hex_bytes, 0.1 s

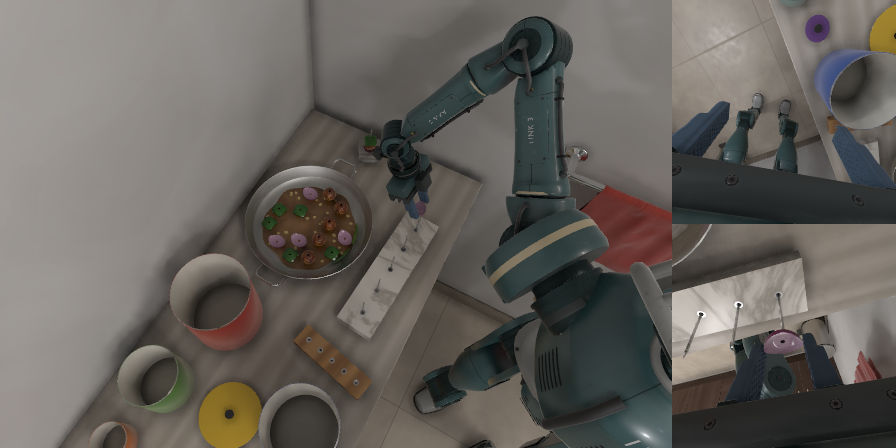R 198 940 532, 35 91 -22, 55 -1 83, 39. L 27 780 -73, 0 100 0, -42 0 91, 110. Base. Camera 1083, 0 89 46, 100 -1 0

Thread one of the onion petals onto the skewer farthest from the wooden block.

808806856800800800A61800800800800800800000800800800
